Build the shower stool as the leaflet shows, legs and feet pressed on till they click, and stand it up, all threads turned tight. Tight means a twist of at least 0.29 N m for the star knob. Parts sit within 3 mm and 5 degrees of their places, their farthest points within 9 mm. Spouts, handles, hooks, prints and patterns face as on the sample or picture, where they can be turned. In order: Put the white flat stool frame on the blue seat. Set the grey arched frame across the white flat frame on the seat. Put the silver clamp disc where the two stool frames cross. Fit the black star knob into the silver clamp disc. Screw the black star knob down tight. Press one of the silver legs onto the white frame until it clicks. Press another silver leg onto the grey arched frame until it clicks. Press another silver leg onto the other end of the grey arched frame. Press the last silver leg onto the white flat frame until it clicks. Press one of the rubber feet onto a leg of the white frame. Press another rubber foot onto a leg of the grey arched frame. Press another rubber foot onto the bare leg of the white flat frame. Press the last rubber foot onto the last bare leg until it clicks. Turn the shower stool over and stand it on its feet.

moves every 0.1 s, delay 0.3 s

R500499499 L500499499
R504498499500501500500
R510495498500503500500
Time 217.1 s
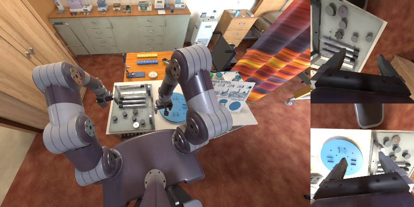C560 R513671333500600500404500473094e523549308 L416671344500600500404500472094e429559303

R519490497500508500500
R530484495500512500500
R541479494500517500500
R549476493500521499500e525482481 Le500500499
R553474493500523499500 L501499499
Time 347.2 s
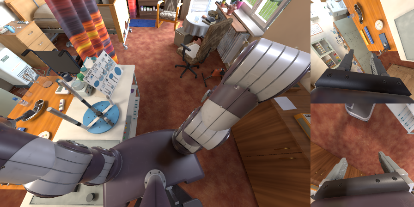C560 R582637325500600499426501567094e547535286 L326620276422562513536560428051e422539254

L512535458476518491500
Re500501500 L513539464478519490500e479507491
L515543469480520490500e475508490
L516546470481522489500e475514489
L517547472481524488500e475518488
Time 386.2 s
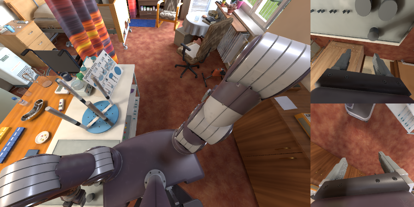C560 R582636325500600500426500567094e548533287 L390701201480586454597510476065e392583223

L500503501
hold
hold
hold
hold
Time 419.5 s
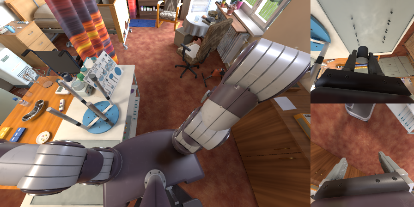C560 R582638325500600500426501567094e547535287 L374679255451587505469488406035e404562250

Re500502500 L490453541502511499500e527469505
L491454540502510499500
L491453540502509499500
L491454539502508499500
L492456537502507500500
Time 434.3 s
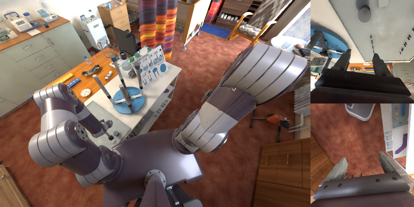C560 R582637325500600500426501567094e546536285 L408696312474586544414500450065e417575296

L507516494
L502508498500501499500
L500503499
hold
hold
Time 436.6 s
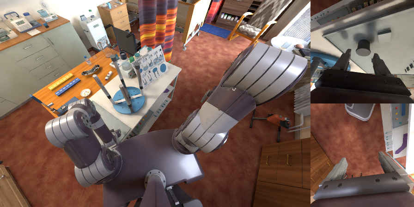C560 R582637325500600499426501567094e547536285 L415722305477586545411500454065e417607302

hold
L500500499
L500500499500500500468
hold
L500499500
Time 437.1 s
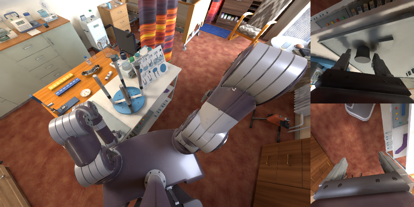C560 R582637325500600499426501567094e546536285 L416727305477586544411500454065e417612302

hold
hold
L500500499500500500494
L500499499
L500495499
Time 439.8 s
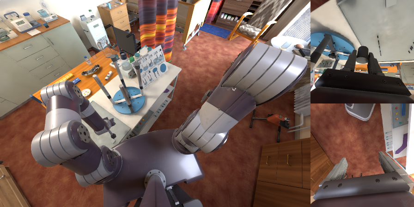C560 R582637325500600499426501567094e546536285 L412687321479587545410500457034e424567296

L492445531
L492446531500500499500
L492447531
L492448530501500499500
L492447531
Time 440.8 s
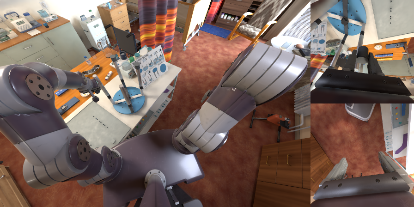C560 R582637325500600500426501567094e546536285 L403629356481587546409503458034e435539277

L486494539501498502500
L489503530501498502500
L493506517
L497505506
hold
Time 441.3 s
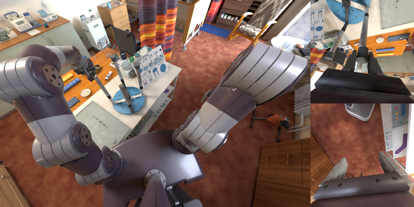C560 R582637325500600499426501567094e547536285 L397621376478587545411501455034e432544287

hold
L500500499
hold
hold
hold
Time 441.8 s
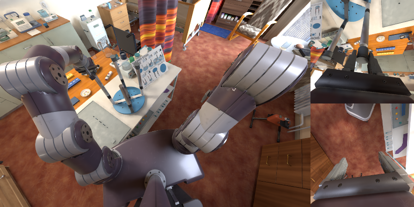C560 R582637325500600499426501567094e546536285 L395623379477586546411500454034e430547292

hold
hold
L500499497
L500499497
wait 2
L500500499
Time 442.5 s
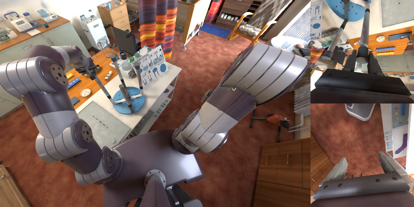C560 R582637325500600499426501567094e546536285 L395623379477586546411500454034e430547292

L499502499
L499505499
L499508499
L499509499
L500508499
L500507499
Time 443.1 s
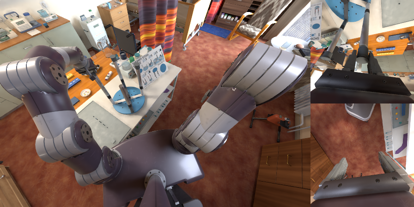C560 R582637325500600499426501567094e546536285 L395625379477586546411500454034e430547293

L500507499
L500506498499500500492
L499506498499500500490
L499506498498500500490
hold
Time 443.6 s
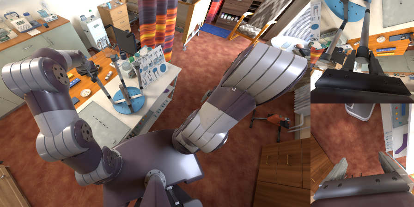C560 R582637325500600499426501567094e546536285 L395628380477585547411501454039e429548294

hold
hold
hold
hold
hold
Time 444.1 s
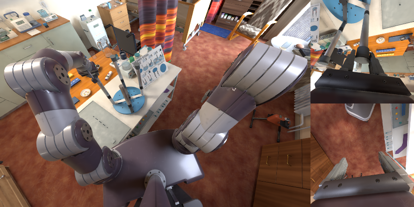C560 R582637325500600499426501567094e547536285 L395630379477586545411500454041e429549294

hold
hold
L500502499
L500505499
L500507498
L500507498501500500513
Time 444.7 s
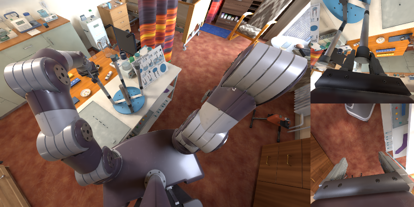C560 R582637325500600499426501567094e546536285 L395630379477586545411500454041e429549294

L499504499
L499500498500500500500
L500499498
L500498499
L500494499
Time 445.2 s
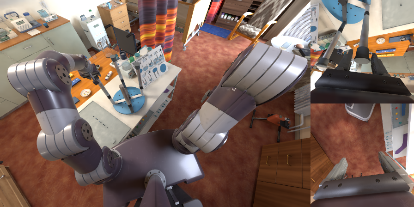C560 R582637325500600499426501567094e546536285 L395633379477586546411500454054e429550295

L500488499
L500481499
L500477499
L499480499
L499485501500500500460
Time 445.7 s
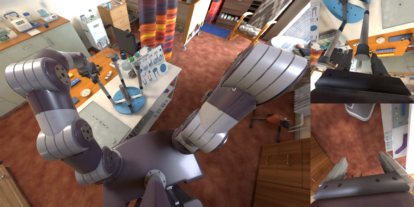C560 R582637325500600499426501567094e547536285 L395628379477586546411500454054e430549294

L499491501500500500460
L499495501500500500460
L499499500500500500482
L499502499
L500504498
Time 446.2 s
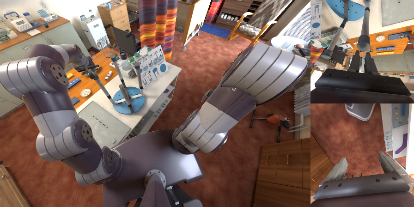C560 R582637325500600499426501567094e546536285 L394622380477586546411500454014e430547292

L500506498
L500508498
L500511499
L500513499
L500514498
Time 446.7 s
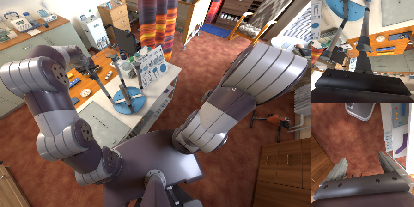C560 R582637325500600499426501567094e546536285 L394625380477586545411500454000e430548293

L500520497
L499525499
L499529499
L499531499
hold
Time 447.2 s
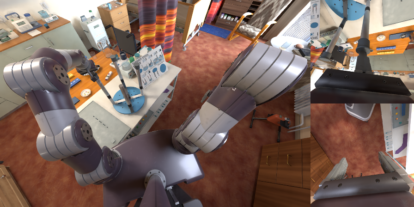C560 R582637325500600500426500567094e546536287 L393626382475584548411500454000e428549296

hold
hold
L499527499
R497500503 L497502504500500500510
L497502504500500500505
hold
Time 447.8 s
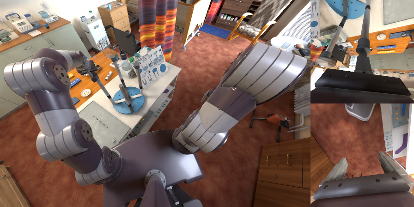C560 R582637326500600500426500567094e545536288 L393626382475583549411500454000e428549296

hold
L499503498
R499499499
hold
L498502499500500500540
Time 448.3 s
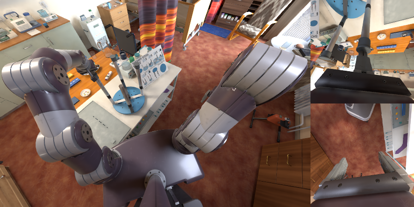C560 R582637325500600500426501567094e546536285 L394626381475583550411500454000e429548294

L499499498500500500540
L499495495499500500540
L500490489499501500531
L501487479499503500500
L502490466499504500500
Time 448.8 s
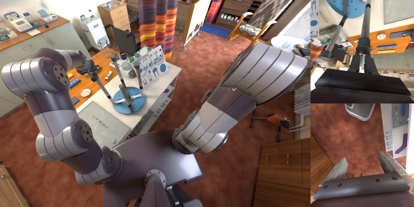C560 R582637325500600499426501567094e546536285 L394626381475583549411500454040e430548293

L502495455498504501500
L500504448497504501500
L497514447496503502500
L495524450496502503500
L494532453496502503500
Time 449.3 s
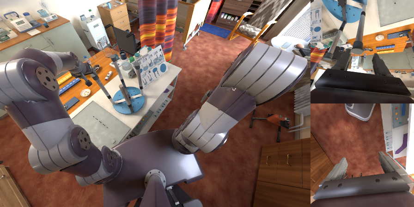C560 R582637325500600499426501567094e546536285 L395622365477584549409498460064e432540278

L493537457496501503500
L493539458496500503500
L492540458496500503500
L491540458496500503500
L491541456496499503500
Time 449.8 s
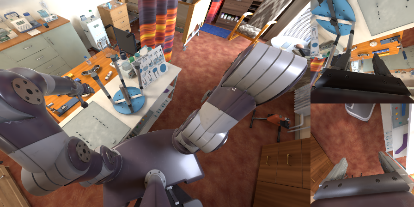C560 R582637325500600499426501567094e546536286 L392635342474586545407492463064e433539272

L491541456496498502500
L492539458497497501500
L494541458498496501500
L495541459499495500500
L496543458499493499500
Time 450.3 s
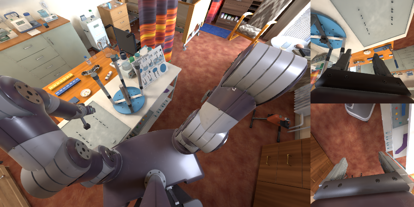C560 R582637325500600499426501567094e546536285 L389657320470587539408485463064e425544273

L497543458500491498500
L496542459502490497500
L496544458504487496500
L495543460505485496500
L494542463505484496500
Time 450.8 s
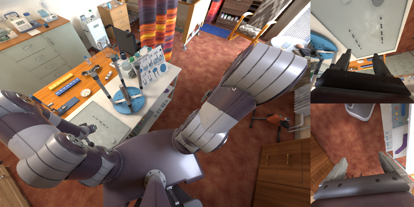C560 R582637325500600499426500567094e547536285 L387683295468588535413487452064e403565274

L495540467505485497500
L496533475504488498500
L496525483502491499500
L498516491501495499500
L500509497
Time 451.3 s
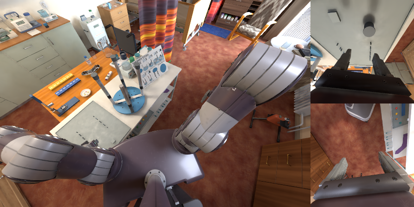C560 R582637325500600500426500567094e547536286 L385705276465587535428499431064e388590258

hold
hold
hold
hold
hold
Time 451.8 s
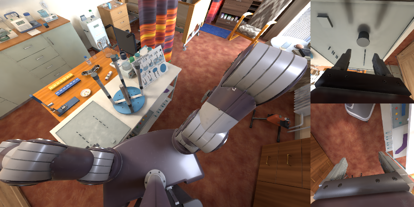C560 R582637325500600500426501567094e547536286 L384712273464587534432501427064e386595255

L500500501
L500500502
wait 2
L502504500
L502509500500500501500
L502516500
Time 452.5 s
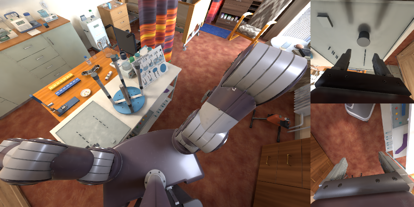C560 R582637325500600500426501567094e547536286 L384712273464587534432500427064e386595256

L503521499
L503522499
L502520500
L501516500
L500511500
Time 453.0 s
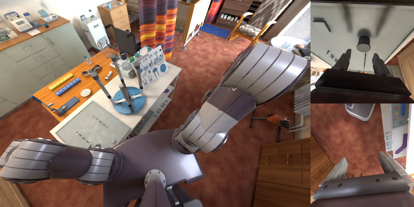C560 R582637325500600500426501567094e547536286 L385720273463587534432500427064e385605256

L500506499
hold
L500500500
L500500500500500500469
hold
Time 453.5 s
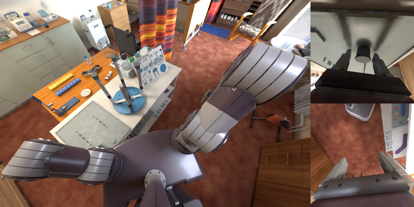C560 R582637325500600500426501567094e547536286 L385727273463587534432500427064e385611256

L500499500
hold
L500499500500500501493
hold
hold
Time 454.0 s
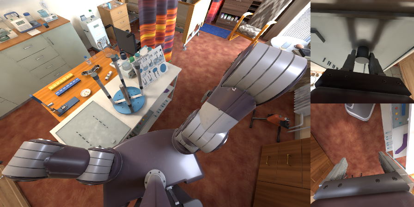C560 R582637325500600500426501567094e547536286 L385727273463587534432500427037e385611256

hold
L501499500
L501495500500500500509
L500490500
L500482500
L501476500
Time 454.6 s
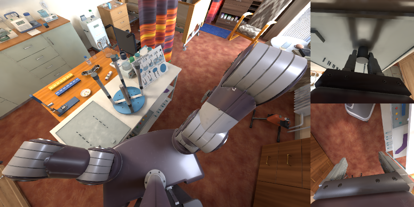C560 R582637325500600500426501567094e547536286 L385726273463586534432499426034e385610256

L501477500500500500507
L500481500
L500489500
L500495500
hold
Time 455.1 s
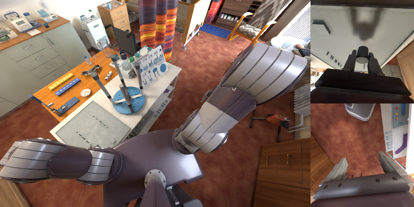C560 R582637325500600500426501567094e547536286 L385717273463586534432499426035e386601256

hold
hold
L503494504499502500500
L507487509498506501500
L512476516496511502500
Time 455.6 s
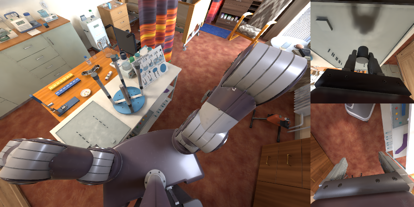C560 R582637325500600500426501567094e547536286 L385714273463586534432499426035e386598256

L517466523494516503500
L521457529493520504500
L523452533493521505500
L524451534494521505500
L523453533496520504500
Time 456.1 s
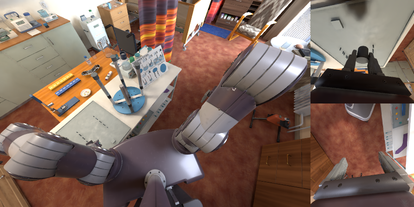C560 R582637325500600500426501567094e547536286 L391702281466588534420492441035e391587266

L523451533497519503500
L523451533498517502500
L524451533499515501500
L524450534500514500500
L524450534501513499500
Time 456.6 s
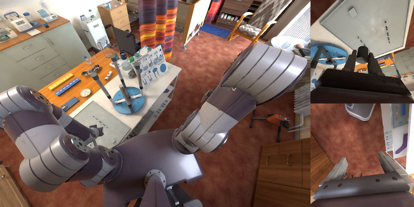C560 R582637325500600499426501567094e546536285 L403676299471589536405480475035e416558279

L524450533501511498500
Re500501500 L524449534501509497500e522477471
Re500502500 L525449535502508496500e516481477
Re500502500 L526450536501508497500e512488480
L527452537501507497500
